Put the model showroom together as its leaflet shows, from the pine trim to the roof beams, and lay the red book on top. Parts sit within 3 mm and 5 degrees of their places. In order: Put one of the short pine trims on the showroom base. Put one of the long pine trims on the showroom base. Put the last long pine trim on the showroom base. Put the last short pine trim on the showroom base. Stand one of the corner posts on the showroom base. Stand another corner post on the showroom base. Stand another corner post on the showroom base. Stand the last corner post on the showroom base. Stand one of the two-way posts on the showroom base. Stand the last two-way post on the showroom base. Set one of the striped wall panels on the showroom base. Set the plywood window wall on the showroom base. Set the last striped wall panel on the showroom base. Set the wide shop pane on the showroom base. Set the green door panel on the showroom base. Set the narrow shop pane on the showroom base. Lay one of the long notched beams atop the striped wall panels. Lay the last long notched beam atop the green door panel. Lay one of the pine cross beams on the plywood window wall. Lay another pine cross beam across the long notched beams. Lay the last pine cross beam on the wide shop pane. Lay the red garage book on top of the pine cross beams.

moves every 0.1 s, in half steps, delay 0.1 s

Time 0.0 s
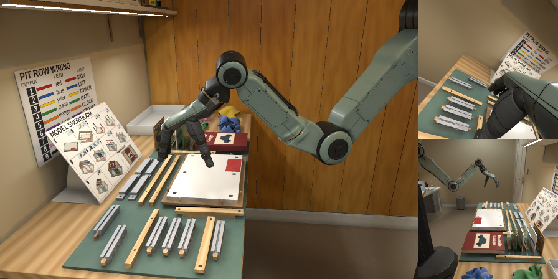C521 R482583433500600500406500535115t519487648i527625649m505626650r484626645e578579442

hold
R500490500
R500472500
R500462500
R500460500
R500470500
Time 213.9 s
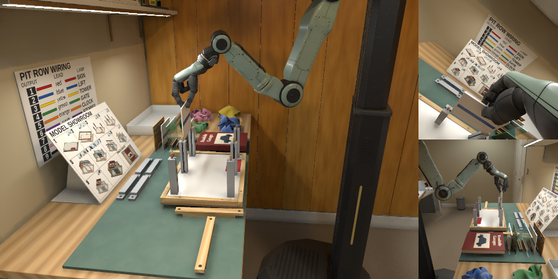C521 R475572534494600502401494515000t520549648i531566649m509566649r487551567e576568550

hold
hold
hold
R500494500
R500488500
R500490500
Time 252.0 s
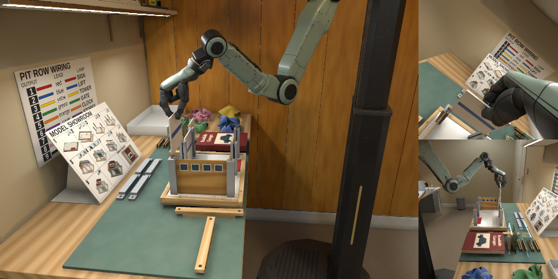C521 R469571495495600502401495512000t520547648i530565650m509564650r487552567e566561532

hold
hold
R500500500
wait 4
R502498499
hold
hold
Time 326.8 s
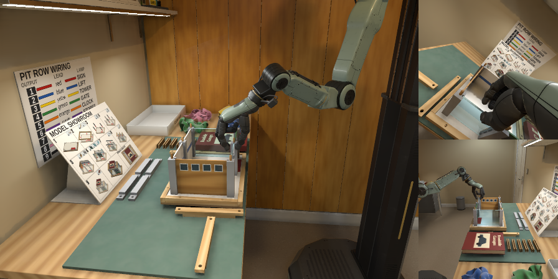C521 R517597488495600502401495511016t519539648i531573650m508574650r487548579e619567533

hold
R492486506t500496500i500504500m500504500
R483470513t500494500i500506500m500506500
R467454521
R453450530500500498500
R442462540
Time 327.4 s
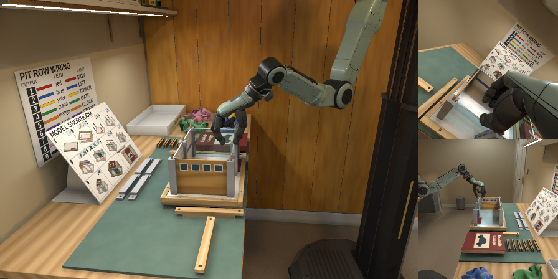C521 R512590492495600502401495511027t519533648i531579650m508579650r487548579e613565532

R430478547498502498500
R424488551498502498500
R422494553
R422500553500502500500
R422506551
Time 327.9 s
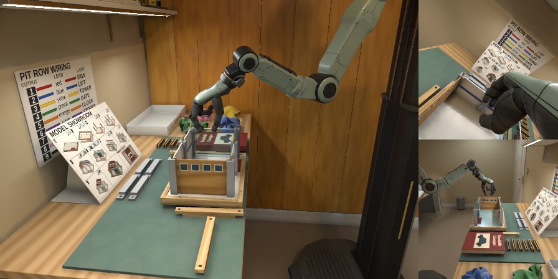C521 R492585505498600501401498512027t519533648i531579650m508580650r487548579e598558534

R422512551498502500500
R422518551498502498500
R424520551
R430520547
R447516536
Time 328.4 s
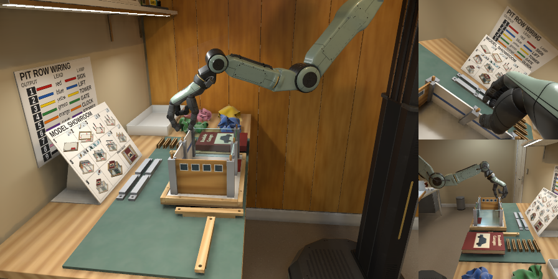C521 R470589519500600500401500514028t519533648i531579650m508580650r487548579e582547538

R465510523500502502500
R482504511
R496502502500500502500
hold
R500500500
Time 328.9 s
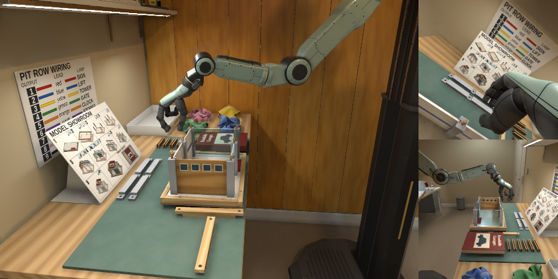C521 R464591523500600500401500514028t519533648i531579650m508580650r487548579e579544539

B501500500
B507500500
B519500501
B532500503
B542500504
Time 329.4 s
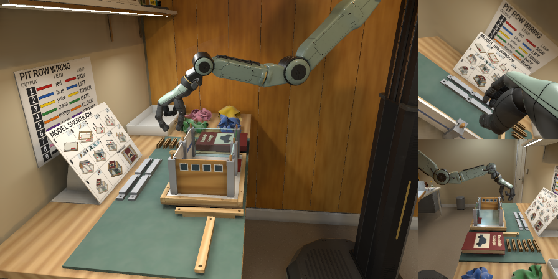C521 R459590524499600500401499514028t519533648i531579650m508580650r487548579e571544539

B549500504
R496504500 B552500504
B551500504
B546500503
B537500503
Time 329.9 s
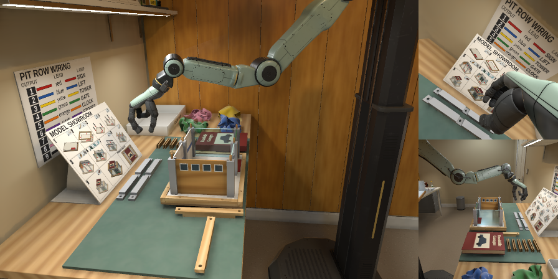C521 R431592523500600500401500513028t519533648i531579650m508580650r487548579e544544540

B526500502
B513500501
hold
hold
hold
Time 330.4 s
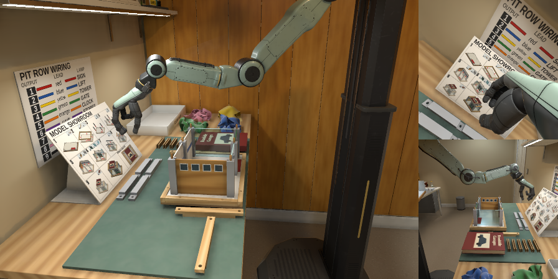C521 R422592522500600500401500512028t519533648i531579650m508580650r487548579e537544540

hold
hold
hold
hold
hold
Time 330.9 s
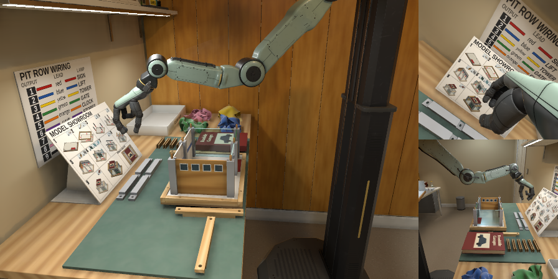C521 R422592523500600500401500512028t519533648i531579650m508580650r487548579e537544540

hold
R500516504
R500538508
R502558514
R502572520500502500500
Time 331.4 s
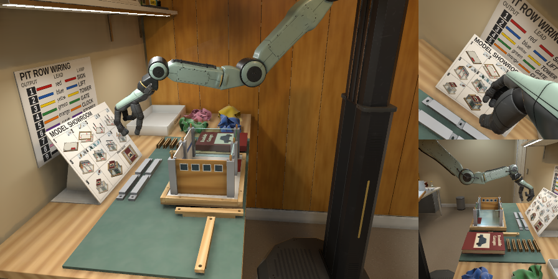C521 R423597524500600500401500512028t519533648i531579650m508580650r487548579e538545541

R504580522
R504578520500502500500
R504562516
R502542510
R502522504
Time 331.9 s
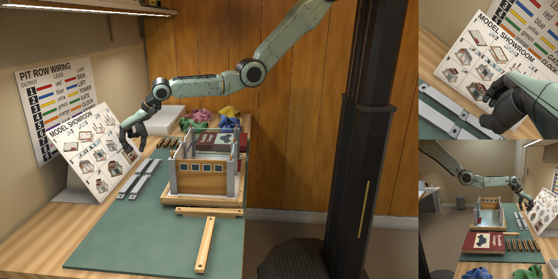C521 R423616529501600500401501514028t519533648i531579650m508580650r487548579e538545543

hold
hold
R500500500
hold
R500510500e500512500
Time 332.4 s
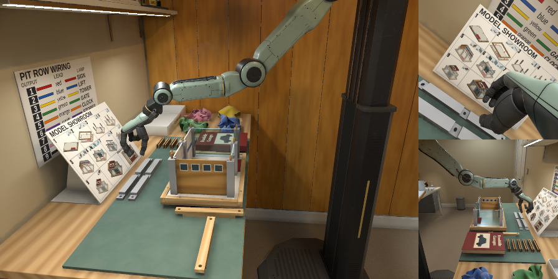C521 R424618529500600500401500514028t519533648i531579650m508580650r487548579e538545543

R500526500e502528500
R500540500e502540500
R500542500e502544500
R500532500e502536500
R500516500e500520500
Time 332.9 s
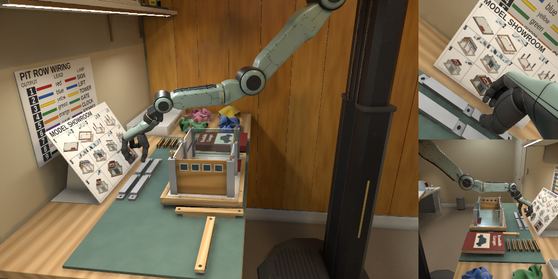C521 R424627529500600500401500514028t519533648i531579650m508580650r487548579e538555543

R500504500
hold
hold
hold
R500508500
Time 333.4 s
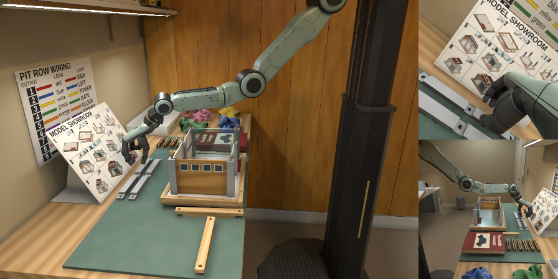C521 R424628529500600500401500514028t519533648i531579650m508580650r487548579e538556543

R500514500
R500516500
R500516500
hold
hold
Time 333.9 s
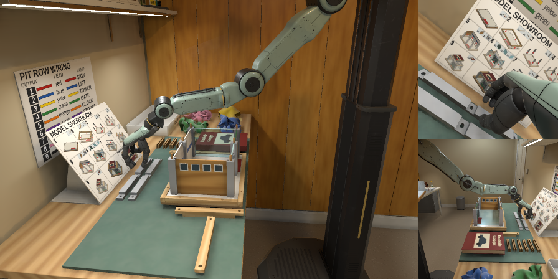C521 R424632529500600500401500514028t519533648i531579650m508580650r487548579e537555543

hold
hold
R500506500
R500514498
R500518498
R500518498
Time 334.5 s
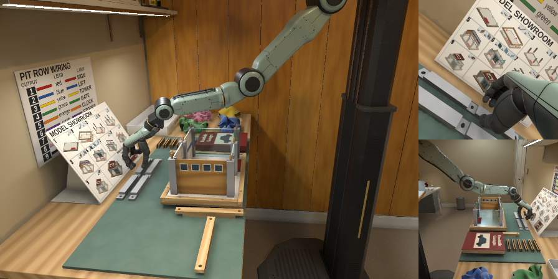C521 R424633529500600500401500514028t519533648i531579650m508580650r487548579e536554543

R500516500
R500510500t501498500i500502500m500501500
R502504500500502502500t501497500i500503500m500503500
R504502500t500498500i500501500m500501500
R506500500500500500500t500496500i500503500m500503500
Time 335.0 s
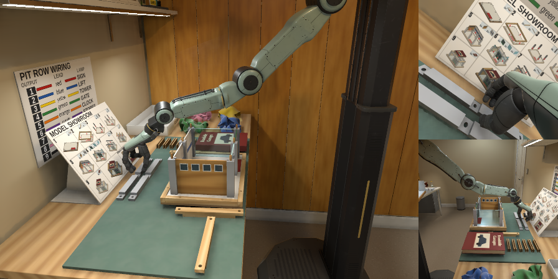C521 R424636529500600500401500515031t520531648i531582650m508581650r487548579e536554542

R506500500
hold
R500500500t500501500i500499500m500499500
R498494500m500499500
R496490500m500498500
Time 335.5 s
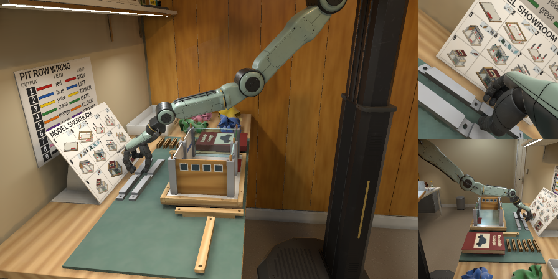C521 R425636529500600500401500515035t519529648i531583650m508583650r487548579e537554542

hold
R498496500t500505499i499498499m500497499r500500499
Rt500502500i500498500m500499500r500500501
R498500500t500503500m500498500r499500500
Rt501506499i500497500m500496499r500500497
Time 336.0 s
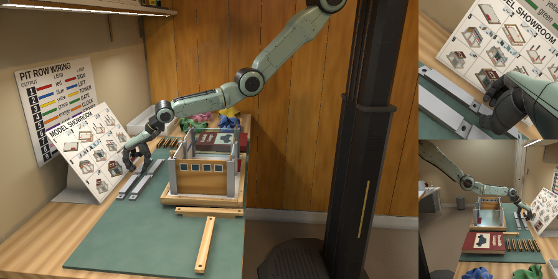C521 R424635529500600500401500514029t520533648i531581650m508580650r487548579e536554542

Rt500499500i500501500m501500500r500500501
Ri500501500m500502500r500500501
Rt499496501r500500502
hold
hold
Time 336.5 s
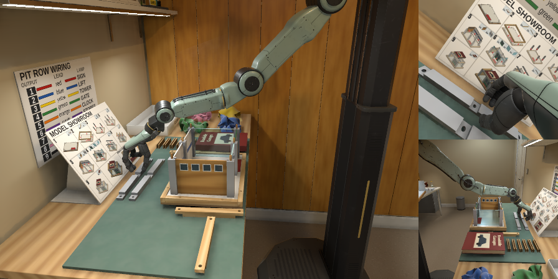C521 R424635529500600500401500515030t519532648i531581650m508581650r486548580e536554542

R500506500
R502514500
R502516500
R500514500
hold
